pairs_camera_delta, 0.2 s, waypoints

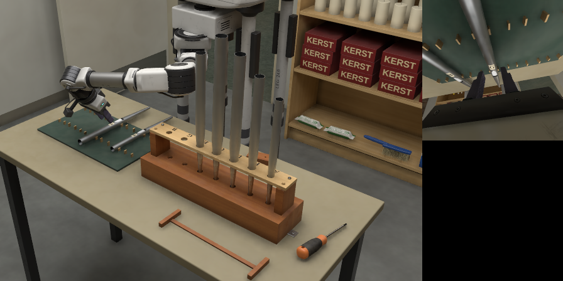R -371 -81 1823, 31 52 80, -79 -33 52, 36. Base. Camera 933, 1 -86 -51

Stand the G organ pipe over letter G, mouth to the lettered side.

position x=+5 y=+14 z=+15 rotation rx=+0.1 ry=+0.0 rz=+0.0 | base forward=+0 left=+0 turn_left=+0.0
